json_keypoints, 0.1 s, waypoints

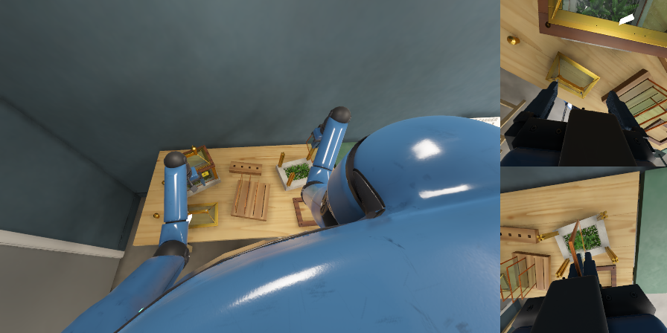R 428 -581 293, 19 -2 -98, -34 -94 -4, 7. L 531 50 218, 0 0 -100, 0 -100 0, 94. Base. Camera 91 -32 957, 48 -25 -84, -46 -89 0
{"right": {"points": [405.4, -578.6, 411.1, 432.5, -568.7, 293.9, 423.4, -594.1, 292.7]}, "left": {"points": [531.1, 49.9, 338.0, 531.1, -7.2, 218.1, 531.1, 106.8, 218.0]}, "base": [0.0, 0.0, 0.000]}

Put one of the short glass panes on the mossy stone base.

{"right": {"points": [407.2, -628.1, 417.6, 419.8, -618.8, 298.2, 415.0, -638.2, 297.9]}, "left": {"points": [532.0, 48.8, 337.7, 532.0, -8.2, 217.6, 532.0, 105.8, 217.7]}, "base": [0.7, -0.2, 0.000]}
